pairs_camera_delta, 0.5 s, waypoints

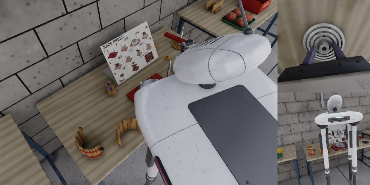R 326 -182 1440, 1 59 80, 86 40 -30, 54. Base. Camera 1806, 0 -59 -81

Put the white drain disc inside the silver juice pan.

position x=+0 y=+0 z=+0 grip=-54 | base forward=+0 left=+0 turn_left=+0.0
